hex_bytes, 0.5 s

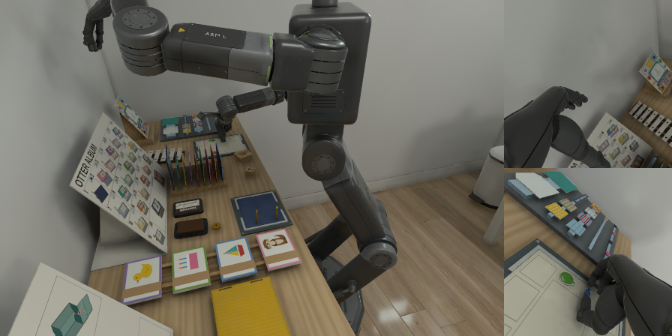R -165 615 1202, -1 100 4, -30 -4 95, 9, tips 18 30 107, 18 63 108, 6 45 66, -10 42 58, -22 41 53. L -393 151 903, 0 100 5, 98 1 -20, 96, tips 15 12 123, 21 -106 124, 4 -106 125, -13 -107 122, -28 -104 102. Base. Camera 1419, -3 54 84, 100 5 0

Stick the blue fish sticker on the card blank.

800800800800800800E218017B58127F884B814800800800800800800800800800800800800800800800000800800800800800800800800800800800800800800800800800800
